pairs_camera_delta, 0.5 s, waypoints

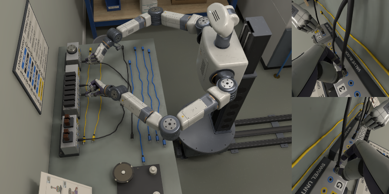R -349 -216 1686, -93 25 27, 12 89 -43, 0, tips 15 37 124, 16 56 126, 7 45 65, -10 43 57, -22 42 52. L -319 -19 1548, -91 35 21, 11 72 -69, 0, tips 15 -36 125, 16 -55 126, 7 -44 66, -10 -42 59, -21 -41 53. Base. Camera 1322, -2 -57 -82

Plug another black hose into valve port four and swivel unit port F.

R: position x=-1 y=+0 z=+0 rotation rx=-0.4 ry=-2.7 rz=+1.0 thumb thumb_x=+1 thumb_y=+13 thumb_z=-4 index index_x=+2 index_y=-13 index_z=-5 middle middle_x=+0 middle_y=+0 middle_z=-2 ring ring_x=+0 ring_y=+1 ring_z=-1 little little_x=+0 little_y=+0 little_z=+0 | L: position x=-1 y=+1 z=+1 rotation rx=-0.3 ry=-2.0 rz=+2.6 thumb thumb_x=+1 thumb_y=-8 thumb_z=-2 index index_x=+2 index_y=+7 index_z=-2 middle middle_x=+0 middle_y=+0 middle_z=-1 ring ring_x=+0 ring_y=+0 ring_z=+1 little little_x=+0 little_y=+0 little_z=+1 | base forward=+0 left=+0 turn_left=+0.0
